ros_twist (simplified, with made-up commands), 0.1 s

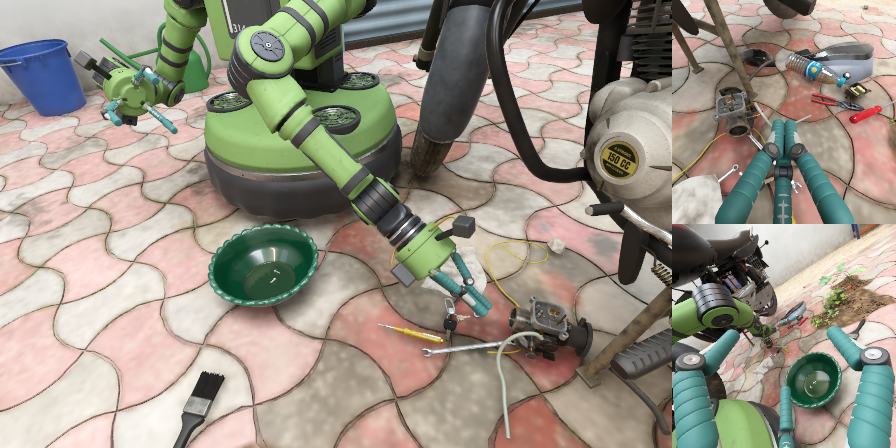R 423 -37 367, 38 92 -7, 92 -38 -1, 102. L 442 595 154, 22 85 -48, 90 2 44, 2. Camera 832 584 631, -65 -39 -65, -46 89 -7

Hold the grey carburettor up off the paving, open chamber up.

right_twist: {linear: {x: 0.000, y: 0.000, z: 0.000}, angular: {x: 0.00, y: 0.00, z: 0.00}}
right_gripper: {position: 0.102}
left_twist: {linear: {x: -0.042, y: 0.016, z: -0.036}, angular: {x: -0.09, y: 0.04, z: 0.30}}
left_gripper: {position: 0.042}
